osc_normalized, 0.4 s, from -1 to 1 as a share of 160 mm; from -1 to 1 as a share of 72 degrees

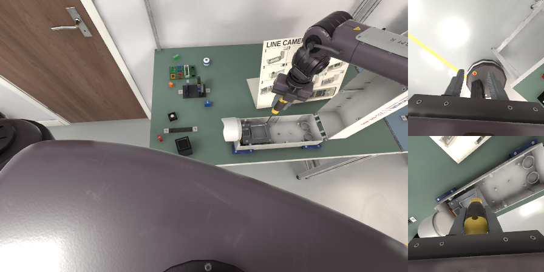R 556 -115 1049, 0 1 -100, -1 -100 -1, 31. L 108 539 1055, -1 0 -100, 87 -50 0, 44. Base. Head 20 66. Camera 110 23 1600, 38 14 -91, 34 -94 0

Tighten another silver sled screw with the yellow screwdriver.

[0.008, 0.018, -0.001, -0.001, -0.002, -0.679, 1.00, 0.000, 0.000, 0.000, 0.000, 0.000, 0.000, 0.21, 0.000, 0.000, 0.000, 0.000, 0.000]
